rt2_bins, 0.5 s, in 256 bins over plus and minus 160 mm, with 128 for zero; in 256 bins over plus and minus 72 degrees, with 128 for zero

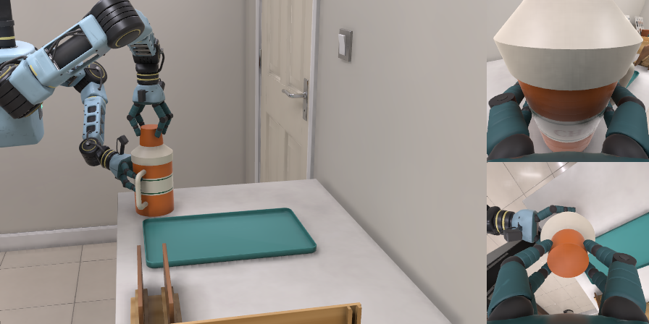R 408 -44 239, 0 0 -100, 78 -62 0, 42, tips 19 -28 130, 19 29 131, -19 29 131, -19 -28 131. L 402 -36 97, 63 -75 -21, -77 -64 0, 105, tips 18 61 131, 19 -61 131, -19 -60 132, -19 60 131. Base. Camera 72 -1599 663, 35 88 -31, 93 -37 0

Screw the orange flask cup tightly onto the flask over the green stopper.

0 128 129 128 128 128 84 193 128 128 128 128 128 128 128 128 128 128 128 128 128 128 128 128 128 128 49 128 128 128 128 128 128 128 128 128 128 128 128 128 128 128
